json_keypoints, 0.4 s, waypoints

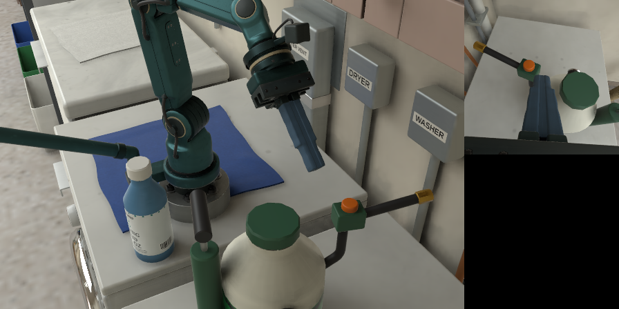R 320 76 292, 76 3 -65, 5 -100 1, 0. Camera 770 -227 702, -74 31 -59, 41 91 -4
{"arm": {"points": [228.8, 72.8, 369.1, 319.9, 86.2, 291.4, 320.8, 66.2, 291.7]}}

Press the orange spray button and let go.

{"arm": {"points": [236.1, 89.7, 363.3, 327.2, 108.5, 286.9, 329.1, 88.6, 286.8]}}
